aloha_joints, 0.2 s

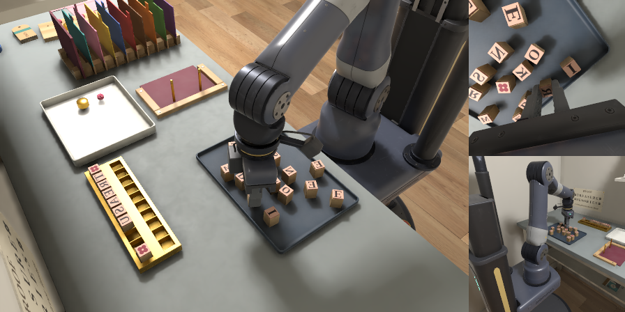R joints -15 17 93 0 70 -137, 431 98 829, 0 0 -100, 48 88 1, 20. Torso joints 284. Base. Camera 706 423 1390, -39 -55 -74, -82 58 0
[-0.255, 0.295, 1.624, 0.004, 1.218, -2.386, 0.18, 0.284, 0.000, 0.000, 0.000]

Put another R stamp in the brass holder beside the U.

[-0.255, 0.295, 1.624, 0.004, 1.218, -2.386, 0.14, 0.284, 0.000, 0.000, 0.000]
